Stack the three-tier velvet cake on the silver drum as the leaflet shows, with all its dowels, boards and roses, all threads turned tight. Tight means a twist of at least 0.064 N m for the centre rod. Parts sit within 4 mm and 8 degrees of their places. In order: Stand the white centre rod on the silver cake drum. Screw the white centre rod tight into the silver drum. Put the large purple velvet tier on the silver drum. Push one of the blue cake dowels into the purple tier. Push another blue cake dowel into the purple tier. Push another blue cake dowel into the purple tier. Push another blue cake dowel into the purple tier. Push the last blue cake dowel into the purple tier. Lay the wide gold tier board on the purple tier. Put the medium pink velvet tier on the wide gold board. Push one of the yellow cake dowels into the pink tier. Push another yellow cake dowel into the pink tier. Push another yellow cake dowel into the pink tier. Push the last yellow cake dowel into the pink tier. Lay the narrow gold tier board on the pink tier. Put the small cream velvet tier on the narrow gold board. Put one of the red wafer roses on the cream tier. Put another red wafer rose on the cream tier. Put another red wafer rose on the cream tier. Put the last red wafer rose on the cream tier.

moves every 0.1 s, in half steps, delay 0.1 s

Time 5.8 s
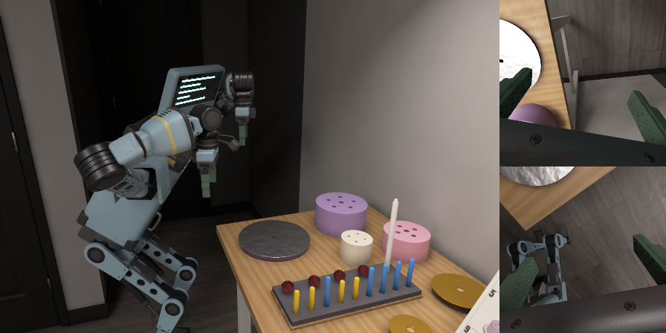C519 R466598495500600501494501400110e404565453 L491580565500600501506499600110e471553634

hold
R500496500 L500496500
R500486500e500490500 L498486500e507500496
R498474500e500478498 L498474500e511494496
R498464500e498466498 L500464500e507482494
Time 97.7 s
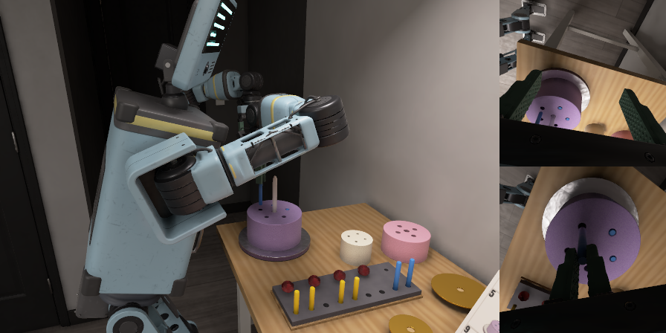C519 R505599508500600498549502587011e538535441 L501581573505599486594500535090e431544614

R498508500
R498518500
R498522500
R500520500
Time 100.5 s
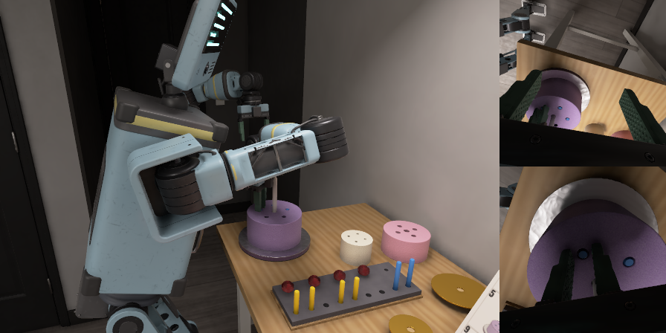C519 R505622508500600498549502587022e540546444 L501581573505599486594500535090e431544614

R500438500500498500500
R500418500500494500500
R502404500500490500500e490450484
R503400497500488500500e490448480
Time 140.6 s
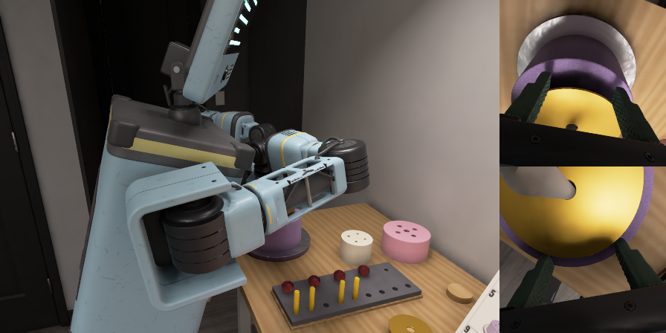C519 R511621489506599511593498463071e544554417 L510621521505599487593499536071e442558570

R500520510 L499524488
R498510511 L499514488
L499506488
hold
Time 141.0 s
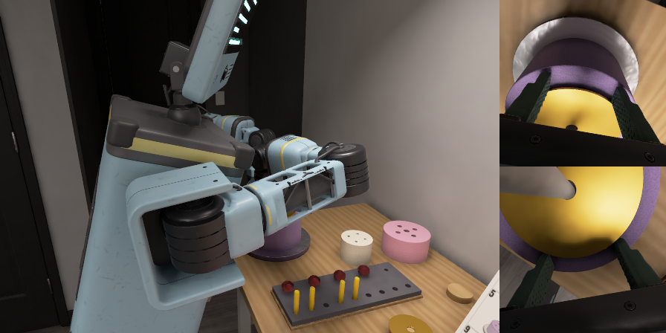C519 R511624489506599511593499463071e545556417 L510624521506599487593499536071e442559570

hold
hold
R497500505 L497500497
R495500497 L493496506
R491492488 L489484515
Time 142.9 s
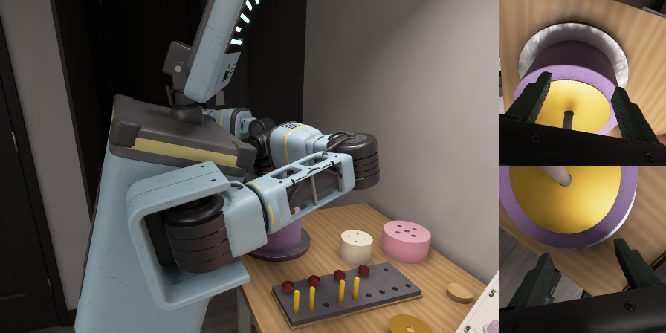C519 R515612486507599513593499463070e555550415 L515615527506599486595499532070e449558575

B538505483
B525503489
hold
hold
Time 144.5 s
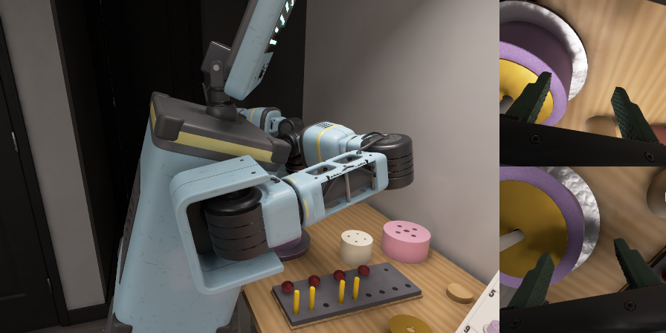C519 R536614488506599513592499461070e567551412 L537616529505599485595500530070e471558579

R591512476500488500500 L576508472500490500500
R595512476502488500500 L582508470500490498500
R597512475502488500500e518510451 L584510470500490498500e580494471
R597514477500488500500e513510456 L585510468500490500500e580494464
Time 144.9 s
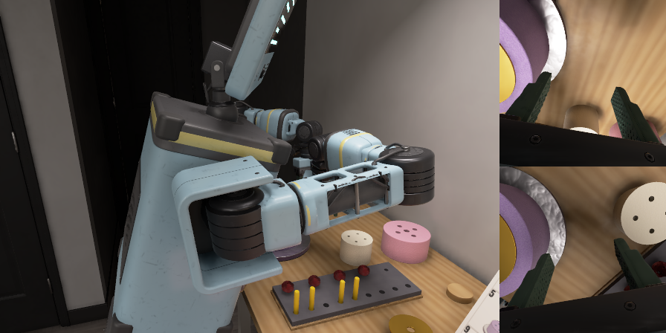C519 R558617483504599514596500471070e572555400 L556619522506599485593500537070e489557573

R597512477500488500500e512514463 L585508468500490500500e578500461
R597514475500488500500e509516467 L585512468498490498500e573504458
R597514475502488500500e508518472 L584512470498490498500
R597510477502488498500e506514478 L586506469500488498500
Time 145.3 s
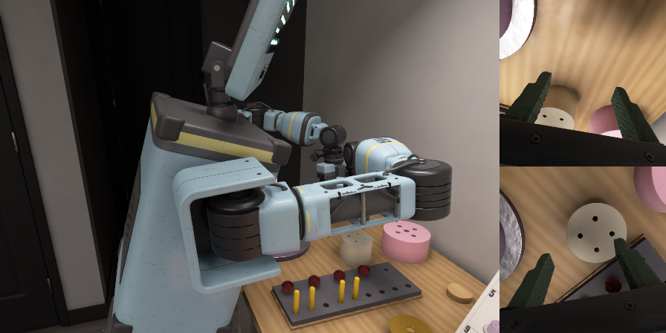C519 R577619478502599514598501479070e574558393 L573621516507599485590501544070e506557564

R595516476500488498500e503518487 L583512468500488500500
R595512476500486500500e501516494 L586510469500490498500
R597512475502486500500e498516502 L584510470500490498500
R595516476502488498500e498518511 L580514471500490498500
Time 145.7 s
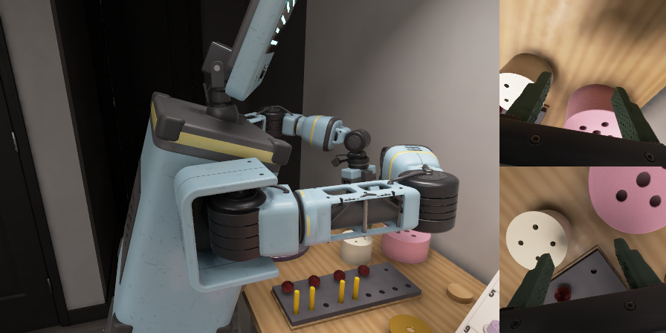C519 R601623472500599516600502491070e574562391 L594624508508599485585501552070e521560550

R586520480500490498500e496518521 L570516475500492498500
R572526483500490498500e494520528 L557526480500494500500
R543526491e494518520 L534526489502496498500
R516526499e496514511 L513524495502498498500
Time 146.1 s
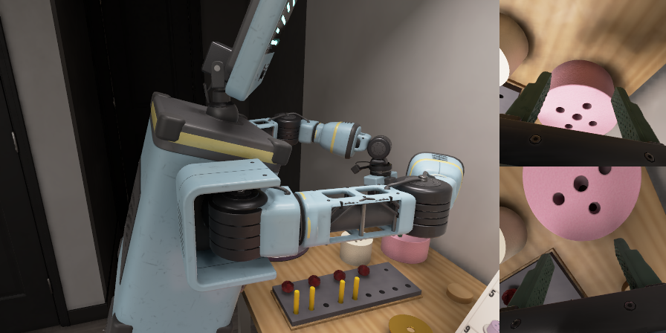C519 R616627468499599516600502497070e573566396 L606627503509599485583501556070e529563537

R500522500500500500500 L500520500
hold
hold
hold
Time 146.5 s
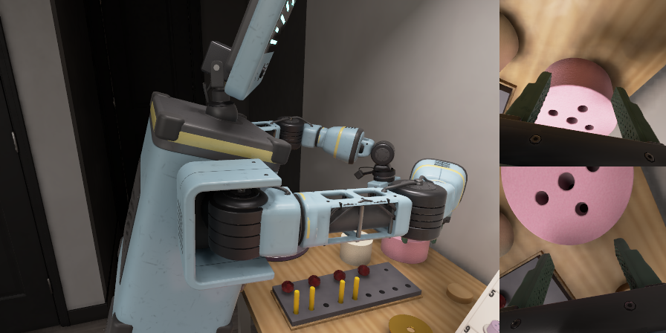C519 R617630468499599516600502497070e573568397 L607630503510599486583500556070e529565537

R500514502 L500514502
R501530504 L500530502
R501542504 L502542500
R503544503 L503544497
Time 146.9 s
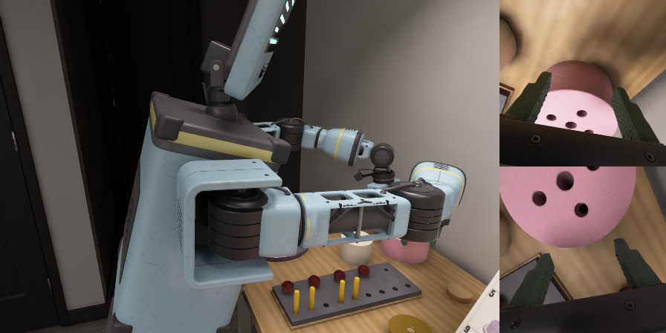C519 R617635469499599516600502497070e572571398 L607635503510599486583500556070e530568536

R499534506 L503534493
R499518513 L504518489
R497506517 L507508486
R497502515 L507504486
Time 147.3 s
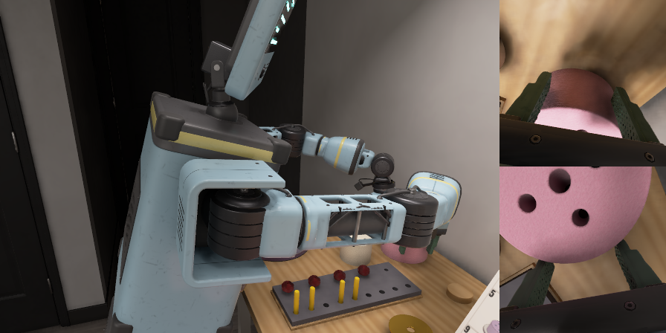C519 R617641470499599516600502497070e571574402 L607641502510599486583500556070e531571533

R497502513
hold
hold
hold
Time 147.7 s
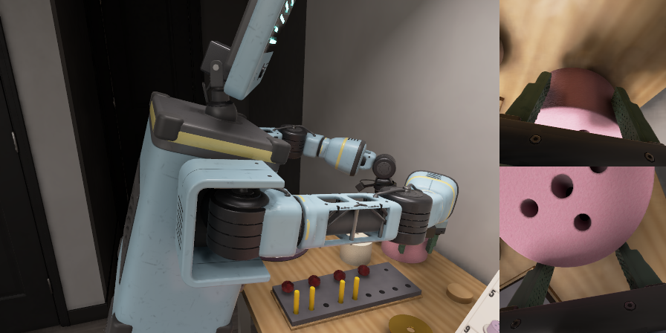C519 R617641471499599515600501497070e571574403 L608641501509599487582500557070e531571533

R496488511 L504488489
R496472511 L504472489
R496448511 L502448489
R494432509 L499432488e499460506
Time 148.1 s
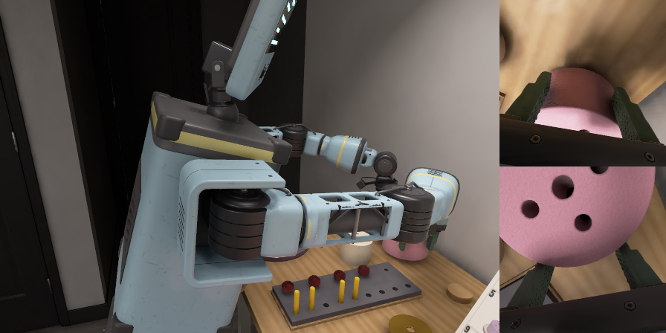C519 R617634471499599515600501496070e571571402 L608634502509599487582500557070e531568533

R493416508 L499416488
R494406509e505446495 L502404489
R496400509 L502400489
R494400509 L500398490
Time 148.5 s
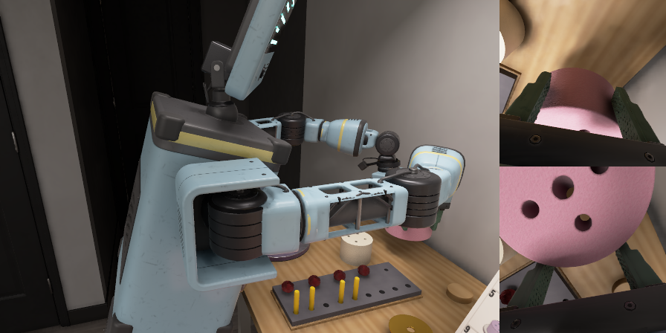C519 R617617471500599515600501497070e572561401 L608617501509599488582499557070e531558535

R491398508 L497398488
R489400506 L495398487e495448495
R480402504 L486402484e490448500
R469404500 L476404483e485448507
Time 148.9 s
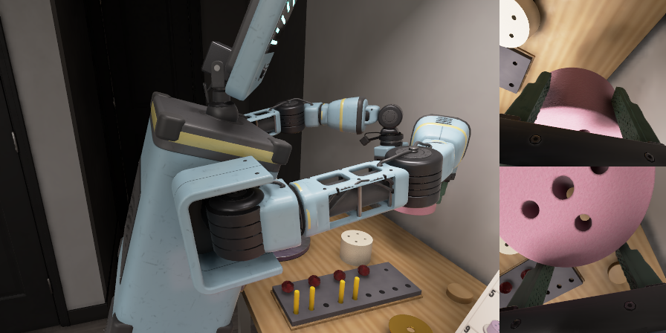C519 R616596471499599515600501497070e571550400 L607596501509599488582499557070e529548534

R453410498 L459410478
R437422491e501454457 L443422473
R424438488e500458445 L428436468
R413454484 L417452467
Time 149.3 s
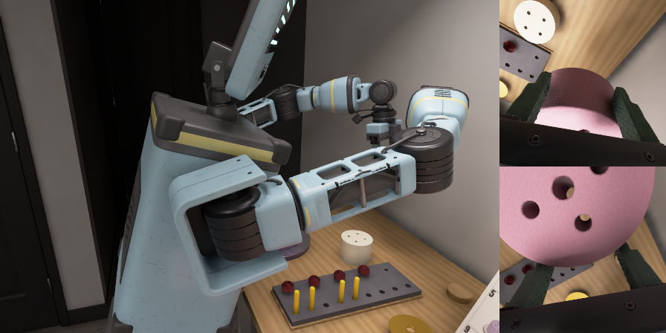C519 R602578467500599515600500496070e571540391 L593579497510599488582499558070e523538541

R406474483502496502500 L410472464
R402484482 L406484463496500499500
R402492482e500488453 L406492463e461486539
R402494482e499486457 L408494462e462486531
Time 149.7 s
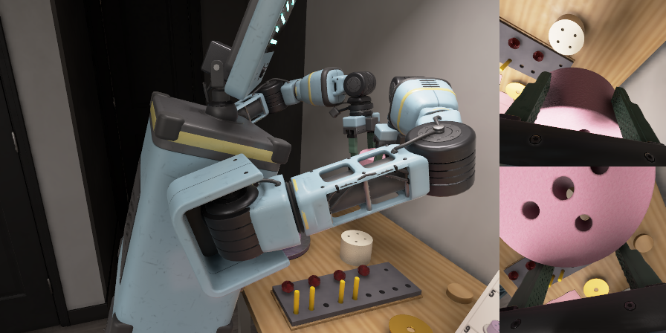C519 R585576462500599514600500497070e572537380 L575576492510599488581499559070e514535551

R413496484e497492468 L417498467e471490527
R426496487e497492476 L432498470
R445500493 L450498476
R463500498 L468498482
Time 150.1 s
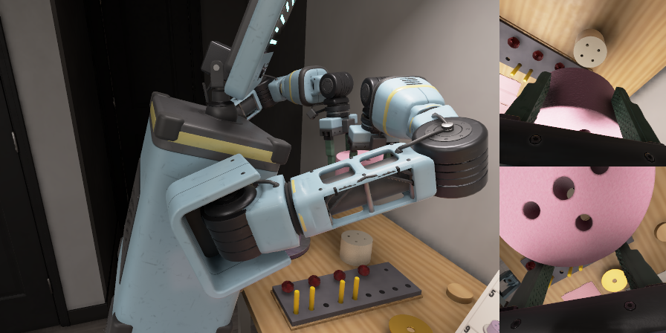C519 R569576457501599514600500497071e571535374 L560576488510599488581499559071e508533555

R480498502 L485498487
hold
R495498507504496501500
hold
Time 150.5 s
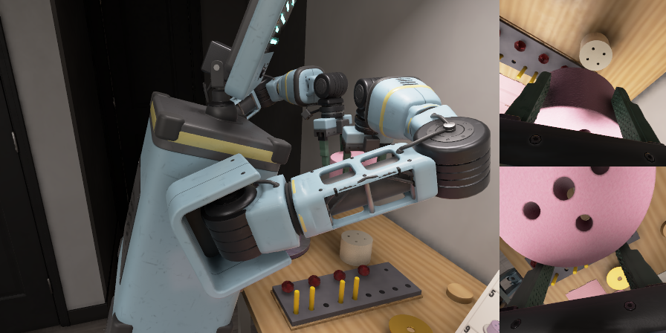C519 R568576457500599514600500497071e571536374 L558576487510599488581500559071e508533556

hold
R495496507
B498502500
B497503500
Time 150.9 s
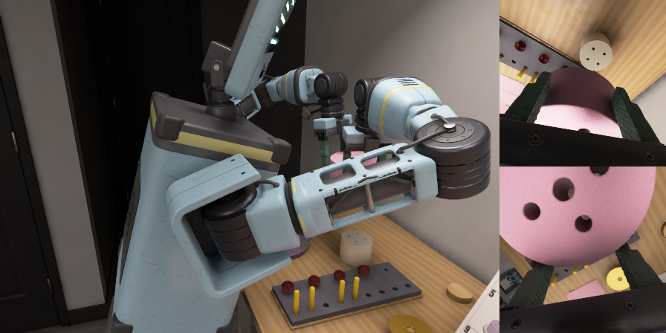C519 R567576457500599514600500497071e571536374 L558576487509599488581500559071e507533556

B496504500
B496505500
B495506500
B495507500
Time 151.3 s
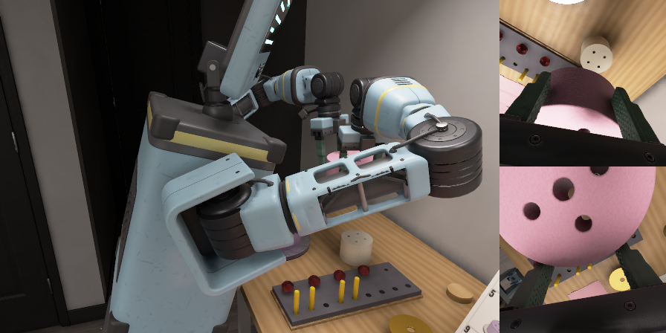C519 R565576458500599514600500497071e569536375 L555576489509599487581500559071e505533557

B494507500
B494507500
B493507500
B493508500
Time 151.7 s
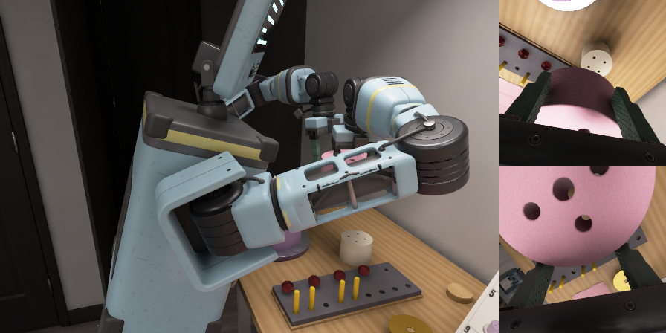C519 R561576461500599514600500497071e565536378 L551576491509599487581500559071e501533560

B494508500
B494507500
B495506500
B495506500
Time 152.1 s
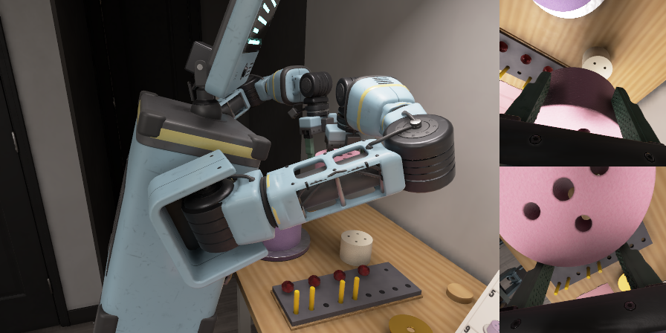C519 R558576463500599514600500497071e562536380 L548576493509599487581500559071e498533562

B496505500
B497504500
B497503500
hold
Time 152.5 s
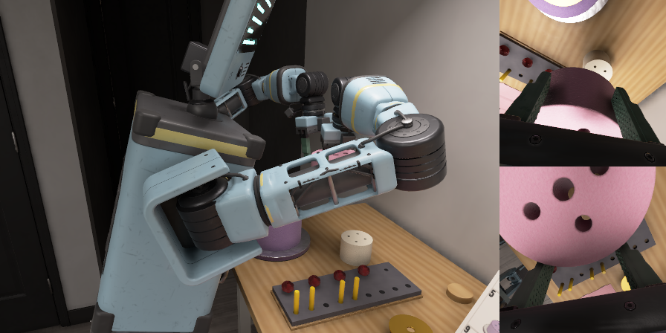C519 R556576465500599514600500497071e559536381 L546576495509599487581500559071e496533563

hold
B500501500
B499502500
B497503500
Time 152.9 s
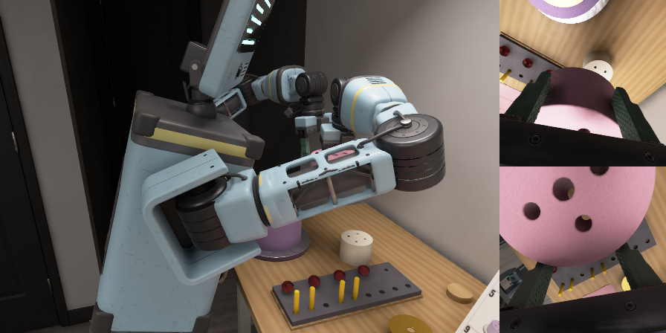C519 R555576465500599514600500497071e559536382 L546576495509599488581500559071e495533564

B496504500
B496505500
B495506500
B494507500
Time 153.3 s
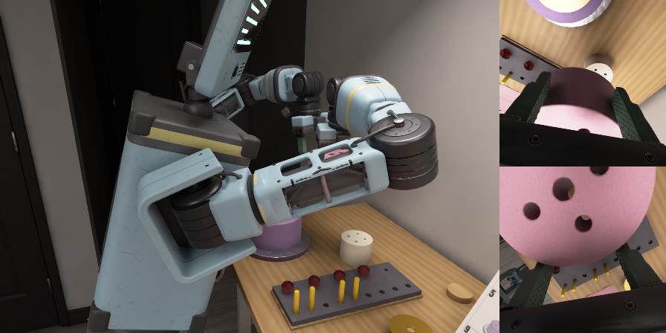C519 R553576466500599514600500497071e557536383 L543576496509599488581500559071e493533565

B494507500
B494507500
B494507499
B493508499
